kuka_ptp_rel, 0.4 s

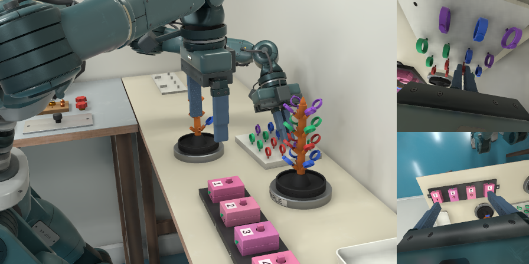R joints 1 102 14 126 -72 95 -142, 315 -362 227, 0 0 -100, 0 100 0, 110. L joints 76 -4 -82 30 -74 65 115, 609 -76 41, 1 -55 -83, 100 0 1, 6. Torso joints 380. Base. Camera 73 -1092 515, 27 89 -37, 95 -31 -5

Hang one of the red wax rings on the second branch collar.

L: PTP_REL {A1 4.29, A2 2.63, A3 0.26, A4 6.83, A5 0.75, A6 3.93, A7 7.03}
L: GRIP(0.0)
